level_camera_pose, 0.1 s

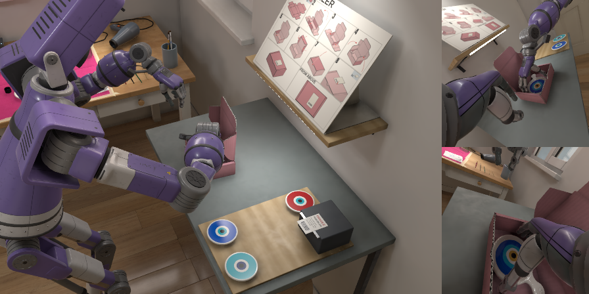R -55 1064 1160, -7 100 3, 16 -2 99, 96, tips 15 -17 121, 21 110 121, 4 111 122, -12 111 119. L -166 940 1297, 19 98 -10, -87 21 45, 14, tips 15 -26 124, 15 -67 125, 7 -43 75, -10 -40 66. Base. Camera 1891, 0 66 75, 100 0 0
R486766540493600503516498599096t500500500i500500500m500500500r500500500 L458735574519598490413521545014t500500500i500500500m500500500r500500500 B500500500

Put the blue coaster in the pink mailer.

R486757540493600503516498599096 Lm500500499
